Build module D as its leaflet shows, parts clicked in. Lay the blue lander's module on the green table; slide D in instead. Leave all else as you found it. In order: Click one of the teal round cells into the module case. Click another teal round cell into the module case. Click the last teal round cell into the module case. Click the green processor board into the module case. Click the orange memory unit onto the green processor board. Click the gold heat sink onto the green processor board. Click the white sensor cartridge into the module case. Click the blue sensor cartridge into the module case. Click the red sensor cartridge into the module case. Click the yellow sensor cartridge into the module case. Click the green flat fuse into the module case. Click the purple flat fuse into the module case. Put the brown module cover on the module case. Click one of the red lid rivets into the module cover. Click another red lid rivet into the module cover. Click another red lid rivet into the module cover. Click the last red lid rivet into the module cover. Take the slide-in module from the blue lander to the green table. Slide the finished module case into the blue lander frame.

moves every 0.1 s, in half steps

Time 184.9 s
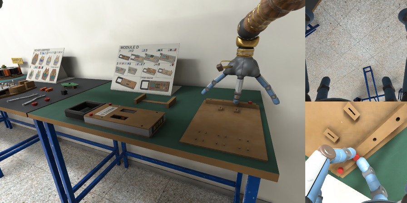C521 R589571426495600502544500590010t500486678i638500664m500515677r360500662e562472327 L229525450500600500591500459195t500610679i610500679m500390679r390500679e333454454

R499500497i496500503m500492496r507500505
R499498497t500506496i497500502m500491495r508500505
R499494497t500507496i498500502m500490494r508500505
R500480496i496500502m500489494r507500505
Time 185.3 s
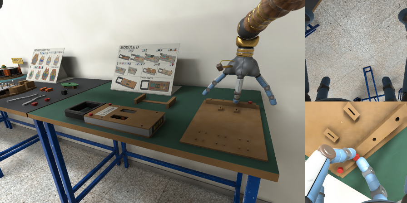C521 R589570426495600502544500590009t500486677i633500668m500515677r370500669e563472327 L229525450500600500591500459195t500610679i610500679m500390679r390500679e333454454

R498464495t500508496i496500503m500487493r507500504
R482458487i496500502r507500504e512480486
R462460478t500510494i495500503m500486492r506500503
R440474468i496500502r506500503
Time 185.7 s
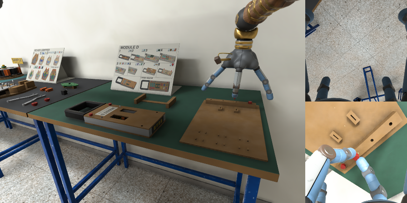C521 R585562423496600503544500590008t500486678i627500672m500514677r378500674e566468321 L229525450500600500591500459195t500610679i610500679m500390679r390500679e332454454

R420490459i495500503r505500503
R409498453i495500503r504500502e502516453
R409500453e500514459
R411500454e497516464
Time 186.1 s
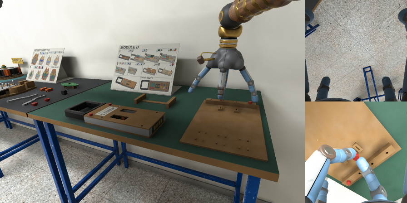C521 R566561414496600503544499590008t500486677i622500675m500514677r383500677e566471309 L229525450500600500591500459195t500610679i610500679m500390679r390500679e333454454

R409500453e495518465
R409500453e493520468
R409500453e492518473
R409500453i499500500r501500500e492518477
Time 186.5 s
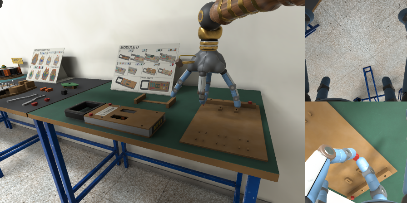C521 R546561404496600503544499590008t500486677i621500675m500514677r383500677e565475300 L229525450500600500591500459195t500610679i610500679m500390679r390500679e333454454

R409500453e491520479
R409502453e489520482
R411500454i497500501
R412500452
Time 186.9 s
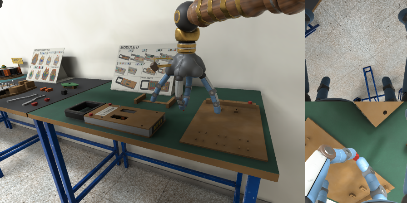C521 R528561395496600503544499590008t500486677i620500675m500514677r385500677e563480294 L229525450500600500591500459195t500610679i610500679m500390679r390500679e333454454

R410500451
R409500453i498500501
R411502454
R415506456e487522506
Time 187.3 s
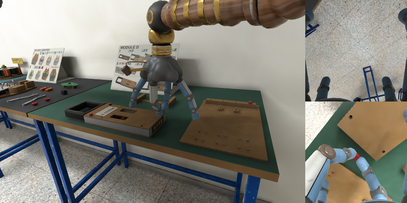C521 R505561384496600503544499590008t500486677i616500677m500514677r385500677e559486291 L229525450500600500591500459195t500610679i610500679m500390679r390500679e333454454

R424506459e488520509
R443506470
R463506479
R482504487
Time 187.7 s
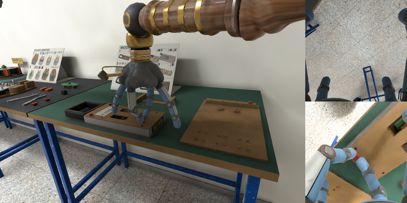C521 R493562378496600503544499590008t500486677i616500677m500514677r385500677e557490291 L229525450500600500591500459195t500610679i610500679m500390679r390500679e333454454

R494500494
R499500497499498502500
hold
hold
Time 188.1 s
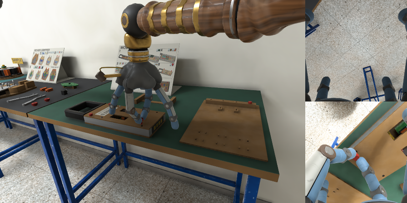C521 R491563377495600502544500590008t500486677i616500677m500514677r385500677e557490292 L229525450500600500591500459195t500610679i610500679m500390679r390500679e333454454

R502498497
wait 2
R501504498499502502500
R500508500
R501510498
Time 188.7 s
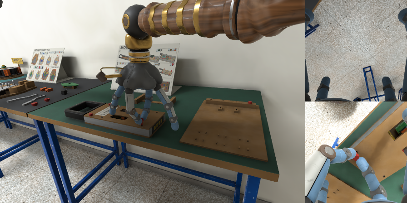C521 R491564377494600501544501590008t500486677i616500677m500514677r385500677e556490292 L229525450500600500591500459195t500610679i610500679m500390679r390500679e333454454

R501512498
R499512497
R499512497
hold
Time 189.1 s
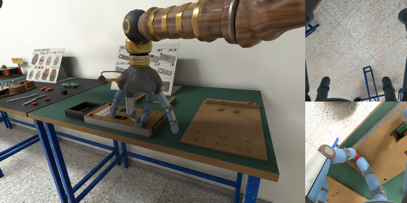C521 R491567377494600501544501590008t500486677i616500677m500514677r385500677e556491291 L229525450500600500591500459195t500610679i610500679m500390679r390500679e333454454

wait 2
Rt500505497m500493496
Rt500501500m500499500
Rt500499500m500501500
Rt500498500m500501500
Rt500498499m500502499
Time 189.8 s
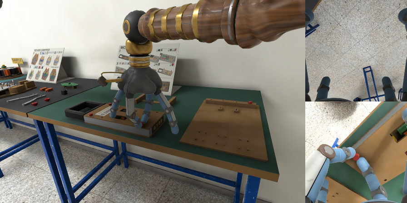C521 R491567377494600501544501590012t500484678i616500677m500516678r385500677e556491291 L229525450500600500591500459195t500610679i610500679m500390679r390500679e333454454

hold
hold
Rt500498501i510500495m500502501r490500495
Rt500497501i517500491m500502501r483500491
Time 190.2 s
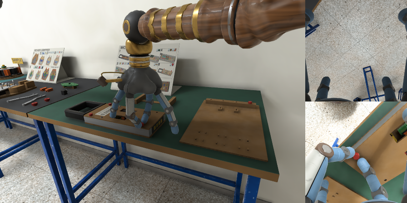C521 R491567377494600501544501590015t500483677i618500676m500517677r383500676e556491291 L229525450500600500591500459195t500610679i610500679m500390679r390500679e333454454

Rt500497501i523500486m500503501r483500490
Rt500498501m500502501r484500489
Ri511500491m500502501r487500491
Ri507500494
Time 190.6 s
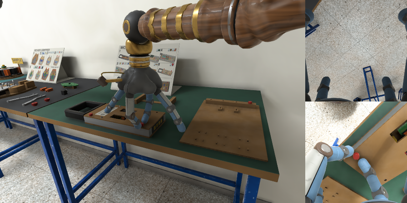C521 R491567377494600501544501590020t500480678i639500664m500520678r364500665e556491291 L229525450500600500591500459195t500610679i610500679m500390679r390500679e333454454

Ri505500495r493500495
Rm500501501
R502494497
R502486497499500497500i501500499m500502501
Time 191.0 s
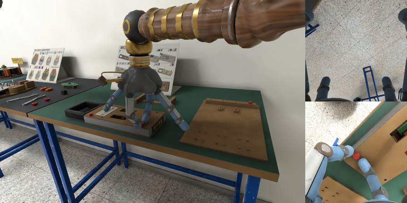C521 R491566377494600502544501590021t500479679i644500658m500520679r355500658e556491291 L229525450500600500591500459195t500610679i610500679m500390679r390500679e333454454

R499482497498500495500t500505500i502500499m500495500r499500499
R498488499498500492500
R498494499498500492500t500505500
R501498498t500505500m500494500
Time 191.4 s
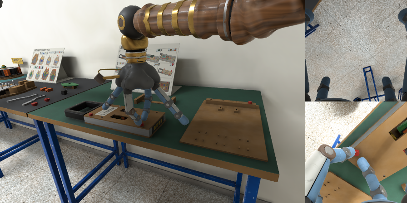C521 R491564377500600500544500590012t500484679i647500657m500516679r355500659e556491295 L229525450500600500591500459195t500610679i610500679m500390679r390500679e333454454

R502500497t500505500m500495500
Rt500505500m500495500
Rt500505500m500494500
R501502498t500505500m500494500
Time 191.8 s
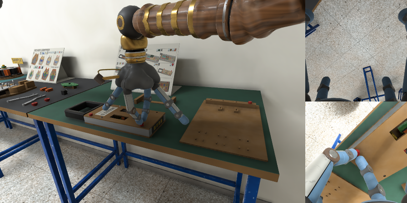C521 R491564377500600500544500590002t500490679i646500657m500512679r355500659e556491295 L229525450500600500591500459195t500610679i610500679m500390679r390500679e333454454

R501506498t500502499i499500501m500496498r499500499
R499510497t500506497i497500502m500491495r501500501
R499512497i492500507r506500505
R499516497
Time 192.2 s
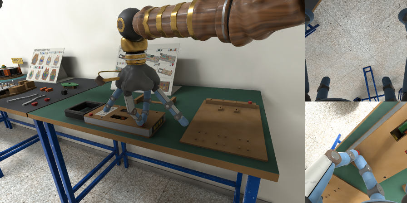C521 R491565377500600500544500590000t500492679i643500660m500508679r357500661e556491295 L229525450500600500591500459195t500610679i610500679m500390679r390500679e333454454

R500518496t500509496i492500506m500488494r506500505
Rt500510495i493500505m501486492r508500506
Rt500509495i493500505r508500506
Ri492500505
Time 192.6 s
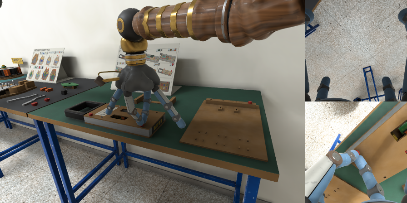C521 R491565377500600500544500590000t500494679i634500667m499508679r366500668e556491295 L229525450500600500591500459195t500610679i610500679m500390679r390500679e333454454

Ri492500505r506500504
R500508496i492500505
R502492497i492500505r504500502
R520480505t500506496i496500502m500488493r500501500
